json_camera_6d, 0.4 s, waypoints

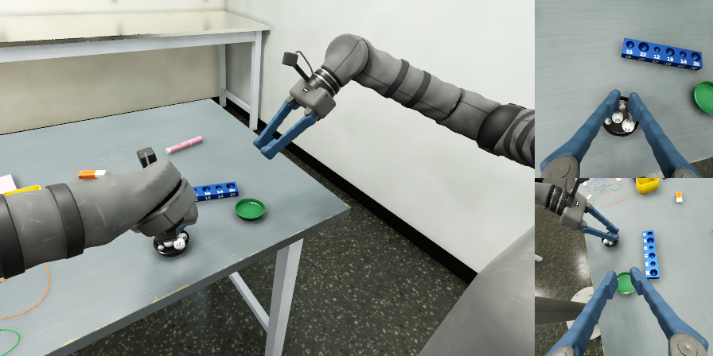R -4 -66 653, -69 72 11, -41 -51 76, 22. L -196 95 620, -22 29 93, 96 -12 27, 14. Camera 487, 6 -81 -58
{"right": {"position": [-0.004, -0.066, 0.653], "rotation": [-0.596, -0.476, -0.647, -0.414, -0.508, 0.755], "gripper": 0.022}, "left": {"position": [-0.196, 0.095, 0.620], "rotation": [-0.188, -0.950, 0.250, 0.956, -0.119, 0.267], "gripper": 0.014}}

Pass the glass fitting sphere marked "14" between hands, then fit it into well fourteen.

{"right": {"position": [-0.004, -0.066, 0.653], "rotation": [-0.596, -0.476, -0.647, -0.414, -0.508, 0.755], "gripper": 0.022}, "left": {"position": [-0.196, 0.103, 0.625], "rotation": [-0.188, -0.950, 0.249, 0.956, -0.119, 0.267], "gripper": 0.014}}
